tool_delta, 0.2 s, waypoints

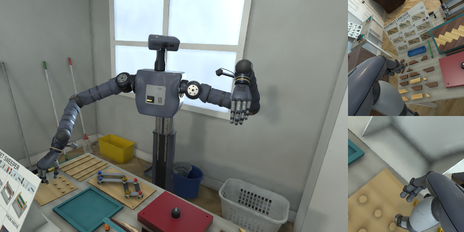R -586 653 887, 1 100 0, -43 0 -90, 31, tips 15 24 125, 24 70 126, 6 70 126, -10 40 66, -21 39 59. L 264 248 811, 0 100 0, 27 0 96, 96, tips 15 12 123, 21 -106 124, 4 -106 125, -13 -107 122, -28 -104 102. Base. Camera 718, 2 30 95, 100 -6 0

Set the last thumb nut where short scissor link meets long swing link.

R460529502500499503499t500500500i500500500m500500500l500500500 L500500500 B500500500
